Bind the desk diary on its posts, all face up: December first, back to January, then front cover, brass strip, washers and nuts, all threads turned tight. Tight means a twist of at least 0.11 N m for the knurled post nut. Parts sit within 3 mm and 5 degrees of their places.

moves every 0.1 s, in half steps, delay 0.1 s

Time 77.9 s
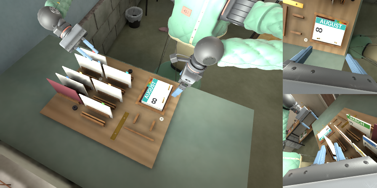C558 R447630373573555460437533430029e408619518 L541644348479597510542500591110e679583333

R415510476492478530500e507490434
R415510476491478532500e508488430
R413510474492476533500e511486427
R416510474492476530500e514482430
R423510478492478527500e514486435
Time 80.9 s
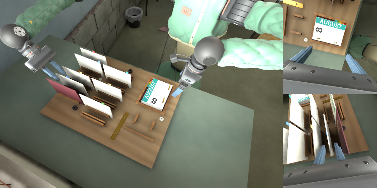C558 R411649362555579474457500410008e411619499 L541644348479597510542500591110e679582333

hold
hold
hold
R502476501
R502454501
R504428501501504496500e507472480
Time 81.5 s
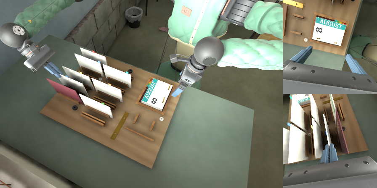C558 R411645362555579474457500410003e411618499 L541644348479597510542500591110e679582333

R504410501504506493500
R507390501504510490500
R516386500505512486500
R532392506507516480500
R546408508510522474500e504480498
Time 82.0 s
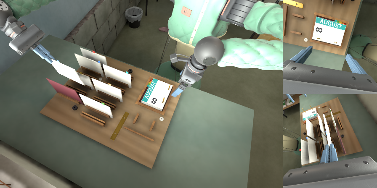C558 R414619362561574472449510415003e412608497 L541644348479597510542500591110e679583334

R559432512509524471500
R567460511508524470500
R576486514509524468500
R577504515511524470500
R580516515511524470500
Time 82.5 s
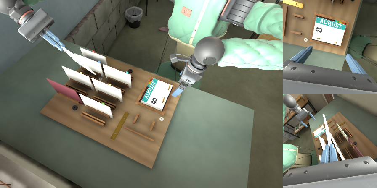C558 R432610365572559463437533430003e410610507 L541644348479597510542500591110e679583334

R580516515509524471500
R582518516511524470500e494524537
R583516515509524468500
R580516515509524471500
R580518515509526471500
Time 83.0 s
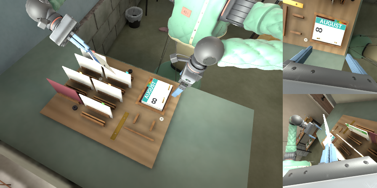C558 R451615368576544452435554446003e409615518 L541644348479597510542500591110e679583334

R580518515509524471500
R579518513509524471500
R577518512509524471500
R577518515509524471500
R579518516511524470500
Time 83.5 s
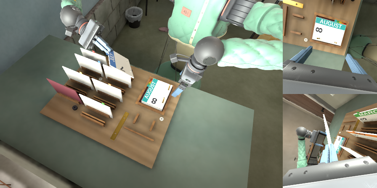C558 R472620372573529438443575467003e408619528 L541644348479597510542500591110e679583334

R576516514509524471500e501498508
R579520511509524471500
R577524509509524471500
R577532504509524471500
R579538498509524471500
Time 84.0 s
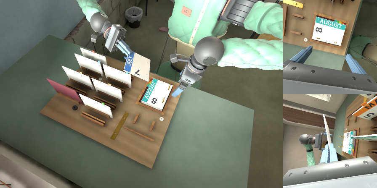C558 R492627375564516425460591486003e408618532 L541644348479597510542500591110e679583333

R580546491511524472500
R581558484512524471500
R572562476510522474500
R565564472509518478500
R548554476506514484500
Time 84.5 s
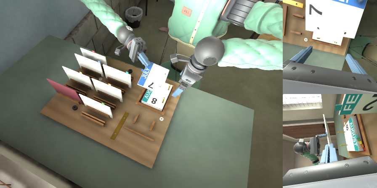C558 R512642370550509414484599501003e409608517 L541644348479597510542500591110e679583333

R533540484504510490500
R515524495
R506514500500502497500
R499506502
R499504502
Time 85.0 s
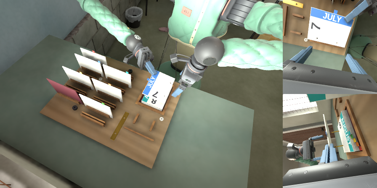C558 R518651367545508411491599505003e410613505 L541644348478597510542500591110e679583333

hold
hold
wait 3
R500496503
R499496504
hold
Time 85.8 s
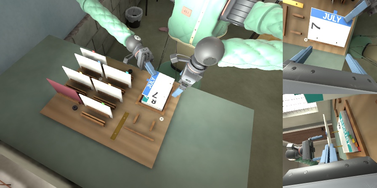C558 R518651366545508411491599505003e410614505 L541644348478597510542500591110e679583333

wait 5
R502498501
R504500501
R504502501
R502506501
R502508501
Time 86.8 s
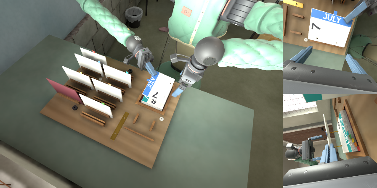C558 R518652367545508411491599505003e410615504 L541644348478597510542500591110e679583333

R500508503
R500508503
R500508503
R502508501
R502508501
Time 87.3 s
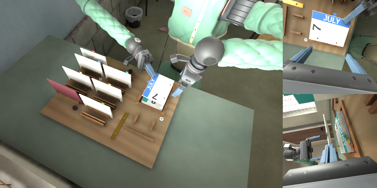C558 R518655367545508411491599505003e410618504 L541644348479597510542500591110e679583333

R502508501500500503500
R500508503502500504500
R502506501502500507500
R502506501503500508500
R502504501503500508500
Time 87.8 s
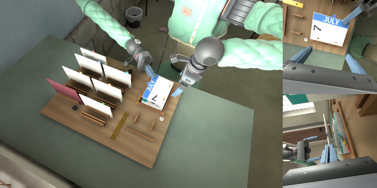C558 R518658366545511411487599506003e411615503 L541644348479597510542500591110e679583333

R502506501505500507500
R503506503503500508500
R503506503503500508500
R502502501
hold
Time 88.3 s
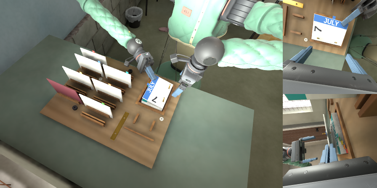C558 R518660366544517412481598509003e412609500 L541644348479597510542500591110e679583333

hold
hold
R500498503500500500513
hold
hold
hold
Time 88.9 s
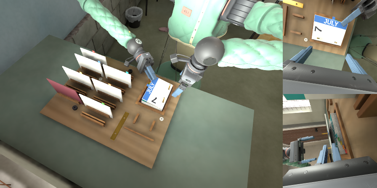C558 R518661366544518412480598510016e412608500 L541644348478597510542500591110e679583333

R496496510
R489494528e495504527
R479488545499498502500e489502555
R470482559
R465466557495492509503
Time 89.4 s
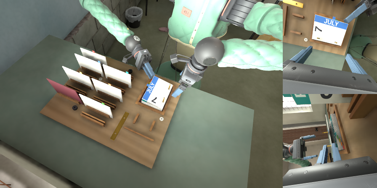C558 R515659373544518412480597509016e411608507 L541644348478597510542500591110e679583333

R464444541490484518500
R463424524485478524506
R463418518483474525500
R464420516483474525500
R463424518483474525500
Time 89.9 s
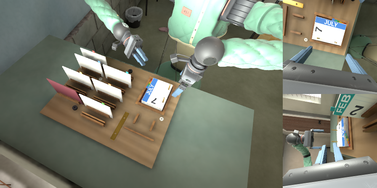C558 R505643381556517419462592493022e409607529 L541644348478597510542500591110e679583333

R460432518485474526504
R457440518485474526500
R456448520485474526500
R454462518488474526500
R452470519489474528500
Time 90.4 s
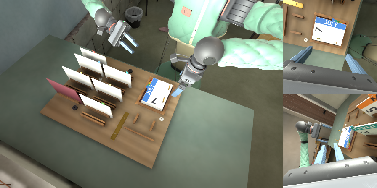C558 R492627387570523432444576468026e409619542 L541644348479597510542500591110e679583333

R449480519489474528500
R446490519489476528503
R443500519491476529500
R439506521492476530500
R439510521492476530500e499494492
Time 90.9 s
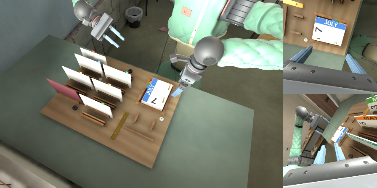C558 R478625391576535445436558450029e409621544 L541644348479597510542500591110e679583333

R437512520491476532500
R436512518491476532500
R436514518494476532500
R435512520494474532500
R436510518492476530500
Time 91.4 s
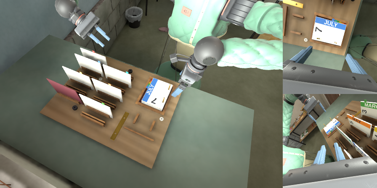C558 R460629396574553459436535432029e409620544 L541644348479597510542500591110e679583333

R436510518492476530500
R435510520494476532500e499488483
R436510518494476532500
R436510518492476530500
R437510517492478530500
